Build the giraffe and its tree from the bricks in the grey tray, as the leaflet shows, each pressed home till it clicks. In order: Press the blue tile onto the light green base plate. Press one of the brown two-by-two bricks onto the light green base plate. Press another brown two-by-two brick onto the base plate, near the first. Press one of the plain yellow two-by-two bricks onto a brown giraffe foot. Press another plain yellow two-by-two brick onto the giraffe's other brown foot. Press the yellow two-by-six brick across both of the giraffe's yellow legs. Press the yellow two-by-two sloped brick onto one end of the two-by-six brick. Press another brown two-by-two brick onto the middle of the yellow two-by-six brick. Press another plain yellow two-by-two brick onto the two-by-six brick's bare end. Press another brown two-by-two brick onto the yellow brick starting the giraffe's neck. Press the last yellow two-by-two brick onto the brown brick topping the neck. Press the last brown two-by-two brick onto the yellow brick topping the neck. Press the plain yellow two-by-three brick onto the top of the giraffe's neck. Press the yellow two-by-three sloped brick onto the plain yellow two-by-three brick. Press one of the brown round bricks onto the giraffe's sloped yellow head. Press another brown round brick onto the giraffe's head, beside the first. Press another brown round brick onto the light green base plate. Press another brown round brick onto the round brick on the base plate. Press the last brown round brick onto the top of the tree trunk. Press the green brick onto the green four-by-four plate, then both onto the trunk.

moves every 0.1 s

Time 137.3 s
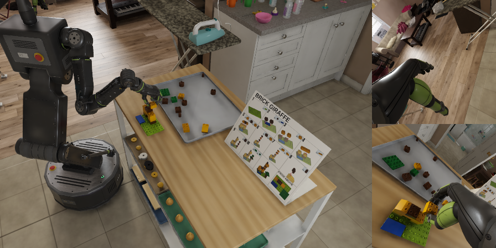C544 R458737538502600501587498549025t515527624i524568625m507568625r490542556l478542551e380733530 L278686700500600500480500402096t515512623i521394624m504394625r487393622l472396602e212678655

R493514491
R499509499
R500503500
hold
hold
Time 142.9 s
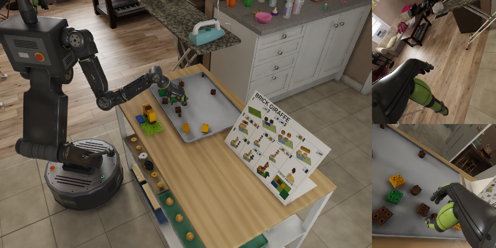C544 R491753560499600500599501516043t515518624i524576625m506576625r490540566l478539560e401737545 L279687700500600499480499402096t515512623i521394624m504394625r487393622l472396602e212678655

R505510504
hold
hold
hold
hold
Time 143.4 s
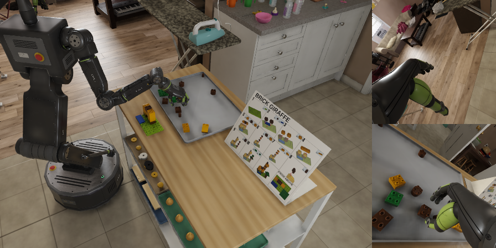C544 R492754561500600500599500516043t515518624i524576625m506576625r490540566l478539560e401738547 L278686700500600500480499402096t515512623i521394624m504394625r487393622l472396602e212678655

hold
R499499499
hold
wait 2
R499507501
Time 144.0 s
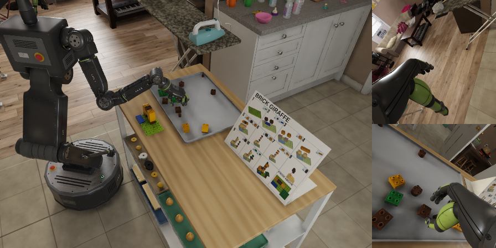C544 R491754561500600500599500516043t515518624i524576625m506576625r490540566l478539560e401738547 L278686700500600500480499402096t515512623i521394624m504394625r487393622l472396602e212678655

R499514501
R499517501
R500515501t500506500i500494500m500495500
R500511500t500512500i500488500m500489500
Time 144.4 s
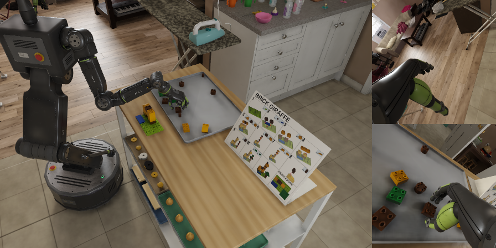C544 R491760561500600500599500516043t515518624i524576625m506576625r490540566l478539560e398740548 L279686700500600500480499402096t515512623i521394624m504394625r487393622l472396602e212678655

R500507500i500488500m500489500
Rt500508500i500495500m500496500
R499501500t501505499i499497499m500499499
Rt502517495i499492497m500494497r500501498l501501498
R499499500t503528490i498485495m500487495r500500497
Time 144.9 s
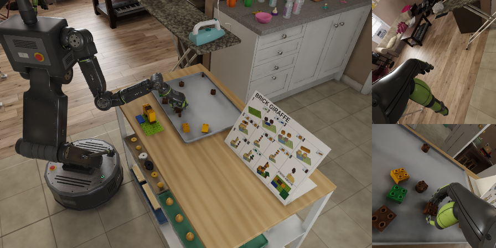C544 R491763561500600500599499516028t515525625i524568626m506568625r490540566l478539560e398740548 L278686700500600500480499402096t515512623i521394624m504394625r487393622l472396602e212678655

R499488499t503530489i498484495m499486495r500500497l501500497
R498475498t503531488i497482494m499484494r500500497l501500497
R491463494500497500500r500500497
R481456488500493500500r500500497l500500498
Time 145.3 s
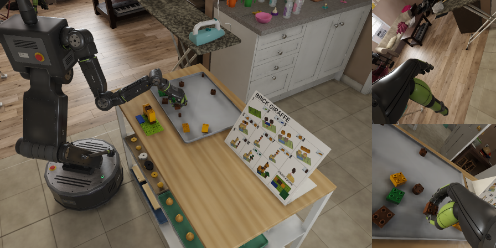C544 R490753560500600500598500518025t515527624i523567625m506567625r490540561l479540556e399738545 L279686700499600500480499402096t515512623i521394624m504394625r487393622l472396602e212678655

R469456479500489500500r500500497l500500498
R460461474501486500500
R454470470501485500500r500501498l500501498
R452479468501486501500e470494480
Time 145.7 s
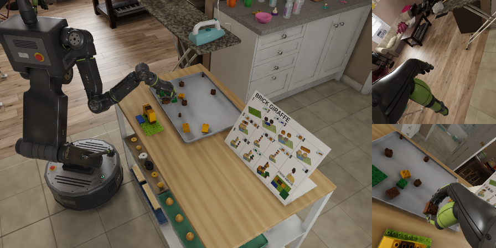C544 R476738551501600501594498533025t515527624i523567625m506567625r490540559l479540554e392734534 L278686700500600500480499402096t515512623i521394624m504394625r487393622l472396602e212678655

R455492470500489501500e467498487
R462504475500491501500r500501498l500501498e466501493
R476512485
R490515494500498501500
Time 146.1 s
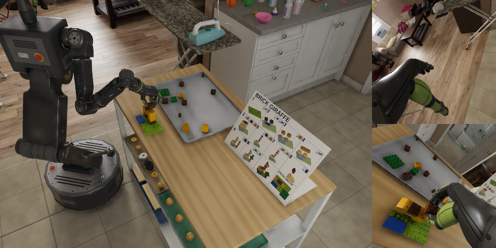C544 R457737539501600501588499548025t515527624i523567625m506567625r490541556l478541551e379734531 L278686700500600500480500402096t515512623i521394624m504394625r487393622l472396602e212678655

R498510498r499502499
R500503500
hold
hold
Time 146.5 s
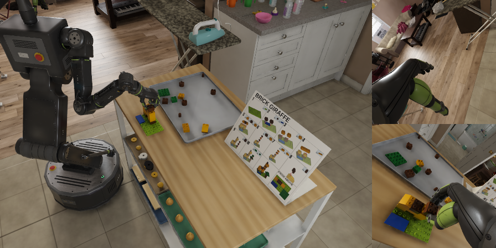C544 R457740538500600501588499548025t515527624i523567625m506567625r490543556l478541551e377735532 L278686700500600500480500402096t515512623i521394624m504394625r487393622l472396602e212678655

R500505500
R500509500501500500500
R501506500503501501500
R502501500503501502500
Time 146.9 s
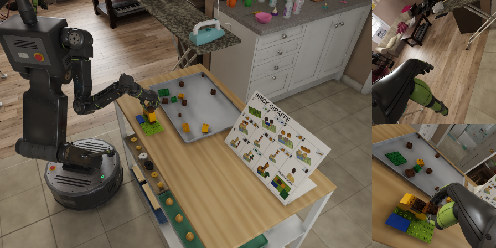C544 R457742538500600504588499547025t515527624i523567625m506567625r490543556l478541551e376735533 L278686700500600500480500402096t515512623i521394624m504394625r487393622l472396602e212678655

R502500502499500502500
R500500504495499501500
R498501502495500497500
R496500500499501494500
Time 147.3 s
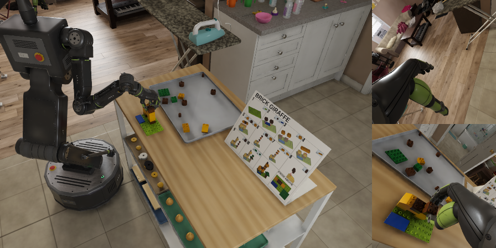C544 R457743539502600499588499548025t515527624i523567625m506567625r490543556l478541551e376735533 L278686700500600500480500402096t515512623i521394624m504394625r487393622l472396602e212678655

R498500497504500496500
R501500496507498500500
R504501498504500505500
R505501502499502507500
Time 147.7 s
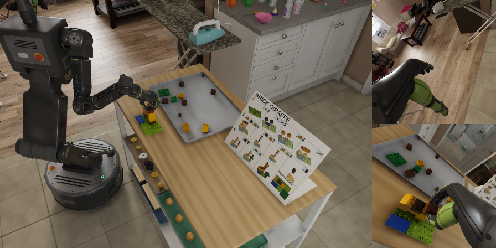C544 R457743538499600505588499547025t515527624i523567625m506567625r490543556l478541551e376735533 L278686700500600500480500402096t515512623i521394624m504394625r487393622l472396602e212678655

R502501503497501503500
R499501502497499497500
R498503501
R498505501
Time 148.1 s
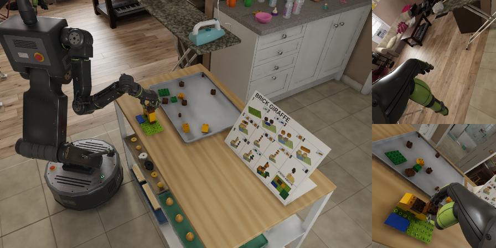C544 R457743538501600501588499548025t515527624i523567625m506567625r490543556l478541551e376735532 L278686700500600500480499402096t515512623i521394624m504394625r487393622l472396602e212678655

R499508500t502530489i499483495m500485495
R499510500
hold
R499508501
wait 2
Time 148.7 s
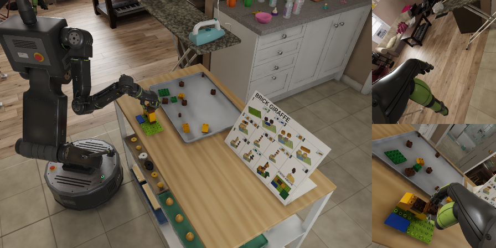C544 R457744538502600501588498547025t515527624i524567625m506567625r490543556l478541551e375735533 L278687700500600500480500402096t515512623i521394624m504394625r487393622l472396602e212678655

R499505501t500516496i499491498m500492498
R499502501t500499500i500499500m500499500
R500501500t500498500i500502500m500502500
R500499500t500496500i500504500m500504500
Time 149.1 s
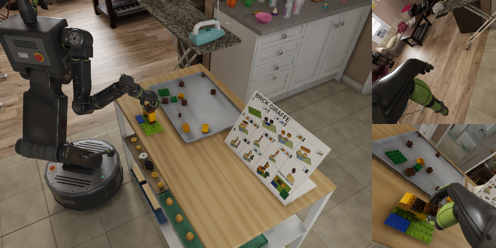C544 R457744538500600501588499548030t515524624i524569626m507569625r490543556l478541551e375735533 L278686700500600500480499402096t515512623i521394624m504394625r487393622l472396602e212678655

Rt500494500i500507500m500507500r500499502l500499501
R500495501r501497503l501497503e503501502
R501486503t500497500i500502500m500502500r500498506l501498505
R505478508500499499500r500499504
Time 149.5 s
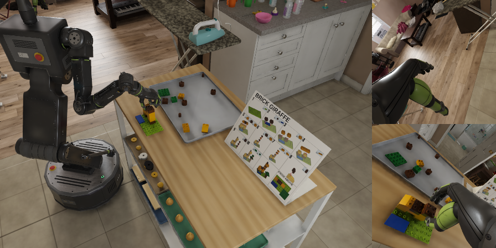C544 R457741539501600502588499548041t515519624i524575626m507575625r490540559l479539554e377735532 L278686700500600500480500402096t515512623i521394624m504394625r487393622l472396602e212678655

R517480522500493500500
R528487538500487500500t500499500i500501500m500501500r500500502l500500502
R535496547500481500500
R538504551499477500500r500500502l500500502
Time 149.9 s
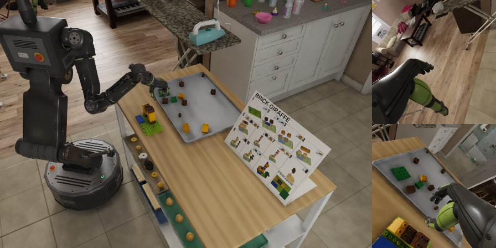C544 R470735556500600501574499567042t515518624i524575626m507575625r490541563l478539557e392732531 L278686700500600500480500402096t515512623i521394624m504394625r487393622l472396602e212678655

R537510552499474500500m500501500r500500502e546492512
R536515551500473500500r500500502l501500502e545492517
R535521549500473500500r500500502
R533525547500475499500r500500502
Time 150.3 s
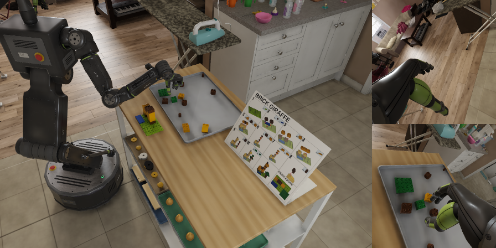C544 R485743578499600500542501591042t515518624i524575626m507576625r490541565l479539559e412727537 L279686700500600500480499402096t515512623i521394624m504394625r487393622l472396602e212678655

R529525541500481499500
R524523533500486499500
R515519522501492499500
R508514512501497499500
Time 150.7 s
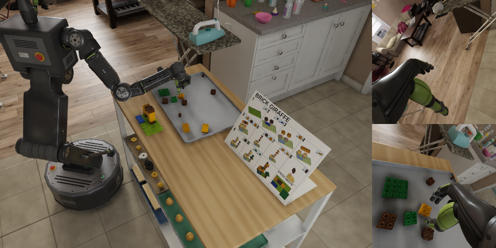C544 R495753590499600500525500597042t515518624i524575626m507576625r490540566l479539559e424724545 L279686700499600499480499402096t515512623i521394624m504394625r487393622l472396602e212678655

R503508504
hold
hold
hold
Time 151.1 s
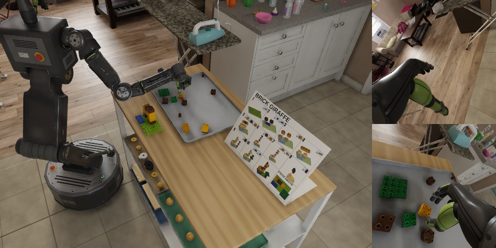C544 R495754591500600500525500597042t515518624i524575626m507576625r490540566l479539559e424724546 L279686700500600500480499402096t515512623i521394624m504394625r487393622l472396602e212678655

R499506501
R498513501
R498516501
R499515500t500505500i500493500m500494500
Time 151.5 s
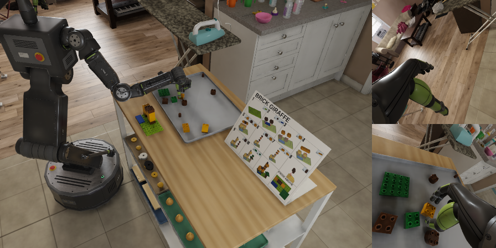C544 R495760591500600500525500597042t515518624i524575626m507576625r490540566l479539559e423725547 L279686700500600500480499402096t515512623i521394624m504394625r487393622l472396602e212678655

R499511500t500512500i500487500m500488500
R499506500m500488500
Rt500505500m500495500
R499501499t501506498i499495498m499498498
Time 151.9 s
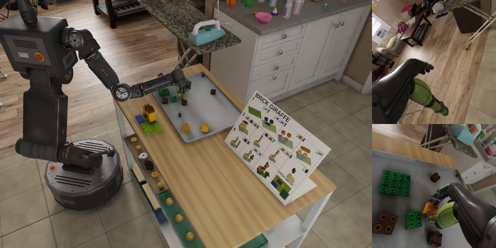C544 R495762592500600500525500597028t515524625i525566626m507567626r490540566l479539559e422726547 L278687700500600500480499402096t515512623i521394624m504394625r487393622l472396602e212678655

Rt502519494i498490496m499492496r500500497l500501498
R499499499t503530489i497485494m499487494l500500497
R499486498t504532488i497483494m500486494r500500497
R498471496500502500500m500485494r500500497l501500497
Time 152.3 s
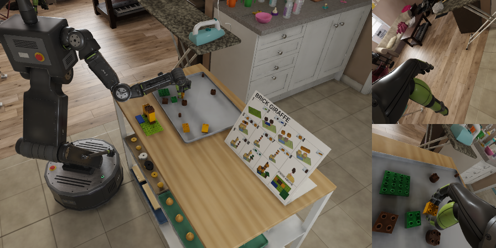C544 R495759591500600500526500597026t515526624i524566625m507567625r490540563l479539557e422726547 L279686700499600499480499402096t515512623i521394624m504394625r487393622l472396602e212678655

R489459486500507499500r500500497
R479454472500513500500r500500497l501501498
R471456461501519500500r500500497l500500498
R466461454501524500500e466510480
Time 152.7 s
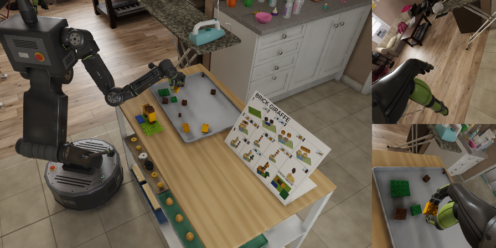C544 R485741578501600501547499588025t515526624i524566625m507567625r490540559l479540554e415726539 L279686700499600499480499402096t515512623i521394624m504394625r487393622l472396602e212678655

R463468449500526501500r500501497l500500498
R461474447500527501500e458503475
R460481445500526501500e452498471
R461488445500524500500r499501499l500501499
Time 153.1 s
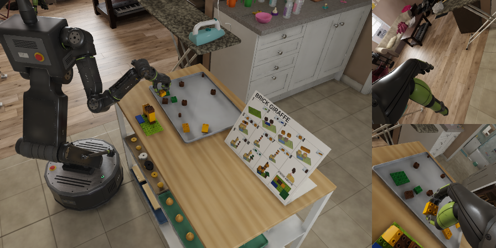C544 R469731554501600501577499564025t515526624i524566625m507567625r490541557l479540552e396728528 L278686700500600500480499402096t515512623i521394624m504394625r487393622l472396602e212678655

R464497450500520500500
R468505457500515501500
R479511472500509501500r500501499l500501499
R491514488
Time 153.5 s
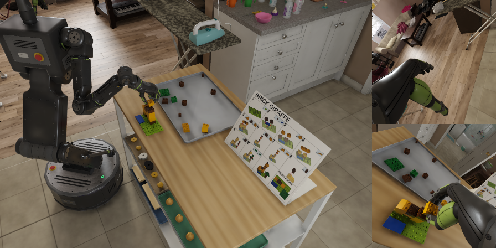C544 R457733539502600501588498548025t515526624i524566625m507567625r490542556l478541551e379730526 L278686700500600500480500402096t515512623i521394624m504394625r487393622l472396602e212678655

R498511497
hold
hold
R500499500
hold
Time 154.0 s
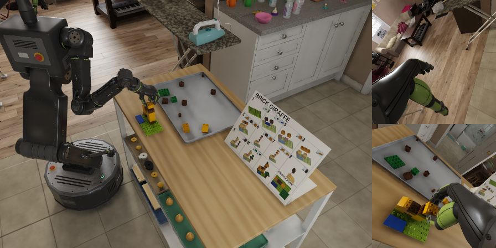C544 R457735538501600501588499548025t515526624i524566625m507567625r490543556l478541551e377731527 L278686700500600500480500402096t515512623i521394624m504394625r487393622l472396602e212678655

R500502501500502500500
R499506501500504500500
R499506501500503500500
R500504501
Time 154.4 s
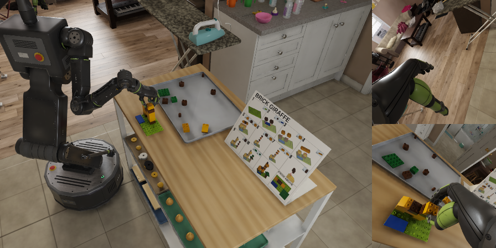C544 R457737538501600501590499544025t515526624i524566625m507567625r490543556l478541551e375732528 L278686700500600500480500402096t515512623i521394624m504394625r487393622l472396602e212678655

R500501502498501500500
R500500502497501500500
R499500500499499498500
R498500498503498496500
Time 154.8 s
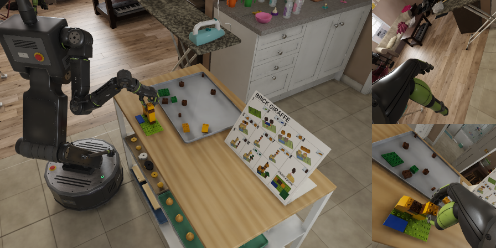C544 R456738538503600500589497545025t515526624i524566625m507567625r490543556l478541551e374732529 L278686700500600500480500402096t515512623i521394624m504394625r487393622l472396602e212678655

R501500497505500499500
R503500498505502504500
R504501501500500506500
R503501505495498505500
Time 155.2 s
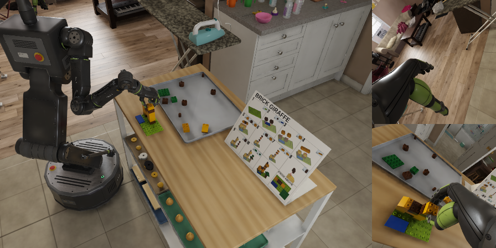C544 R457738538498600503590500544025t515526624i524566625m507567625r490543556l478541551e376731528 L278686700500600500480500402096t515512623i521394624m504394625r487393622l472396602e212678655

R499501504494500499500
R496500502496502494500
R497500500500501496500
R501501499503499501500
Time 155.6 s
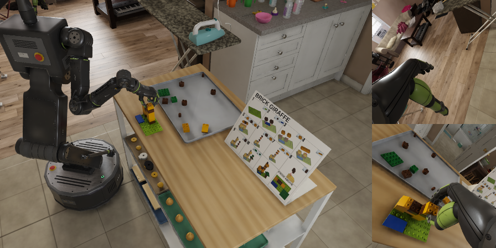C544 R456738539503600499590498544025t515526624i524566625m507567625r490543556l478541551e374732529 L278687700500600500480499402096t515512623i521394624m504394625r487393622l472396602e212678655

R502503499503499502500e505502502
R502505499
R501507500
R501509500
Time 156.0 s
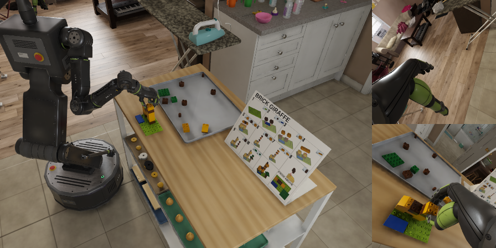C544 R456739538502600501590498544025t515526624i524566625m507567625r490543556l478541551e375733529 L278687700500600500480500402096t515512623i521394624m504394625r487393622l472396602e212678655

hold
R501507500
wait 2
R501505500t502524493i499487497m499489497
R501502500t500508498i500496499m499496499
